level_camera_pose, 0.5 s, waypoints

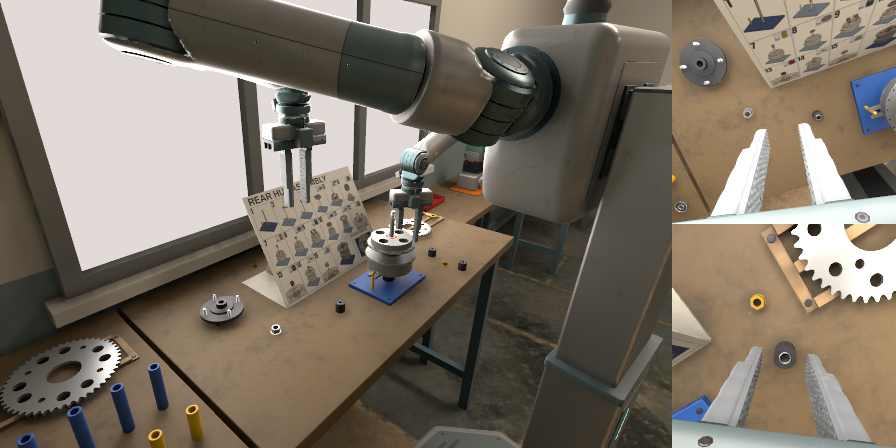R 238 535 1118, -1 100 0, 99 1 16, 45. L -85 281 790, 0 100 0, 78 0 62, 32. Base. Camera 579, 0 40 92, 100 -1 0
R559634530499600500599501516045 L479570447500600500578500562032 B500500500

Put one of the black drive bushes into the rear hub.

R560637530
